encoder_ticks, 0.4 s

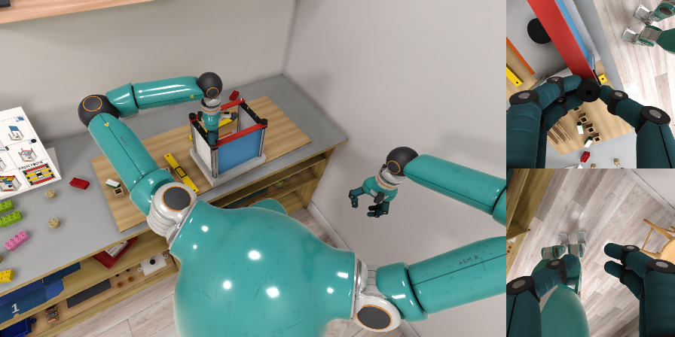R joints -17 139 36 130 127 -63 145, 297 -242 264, 3 1 -100, -6 -100 -1, 31, tips 0 -25 145, 12 23 147, -12 23 147. L joints 89 87 -66 119 -74 92 -104, 372 292 261, 0 0 -100, -92 -38 1, 16, tips 0 16 145, 12 -18 146, -12 -15 145. Torso joints 486. Base. Camera -240 -3 1001, 59 13 -79, 32 -94 8
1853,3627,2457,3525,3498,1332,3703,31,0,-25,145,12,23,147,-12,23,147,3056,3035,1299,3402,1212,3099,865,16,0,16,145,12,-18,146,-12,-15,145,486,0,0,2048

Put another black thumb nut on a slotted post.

1845,3632,2457,3522,3499,1336,3700,30,0,-24,145,12,23,146,-12,23,146,3023,3023,1332,3395,1199,3112,238,1,0,-2,137,12,-2,140,-12,-4,141,488,0,0,2048
